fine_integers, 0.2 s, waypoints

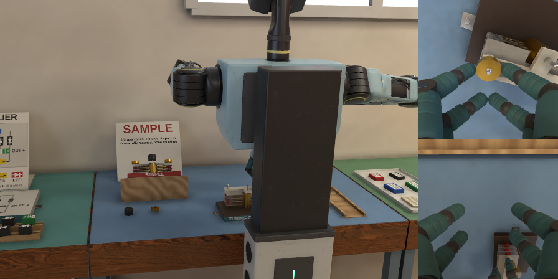R 344 -241 158, 0 9 -100, -100 -1 0, 50, tips 18 -33 131, 19 33 131, -19 33 131, -19 -33 131. L 306 -52 99, 8 3 -100, -30 95 0, 27, tips 20 21 131, 19 -22 131, -19 -8 127, -19 8 127. Base. Camera -1187 434 666, 95 -19 -26, -19 -98 2
34366,-24088,15791,-21813,21682,921,5006,1848,-3314,13054,1857,3313,13094,-1857,3303,13079,-1857,-3307,13074,30644,-5159,9861,-4627,30213,209,2676,1955,2136,13098,1857,-2160,13134,-1857,-848,12683,-1857,808,12677,0,0,0

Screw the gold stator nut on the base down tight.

34395,-24075,15780,-21814,21684,922,5013,1848,-3313,13053,1857,3324,13103,-1857,3315,13087,-1857,-3317,13079,30642,-4860,10622,-4816,30194,228,3995,1877,2821,13110,1857,-2816,13135,-1857,-2290,12999,-1857,2299,12994,5,8,5
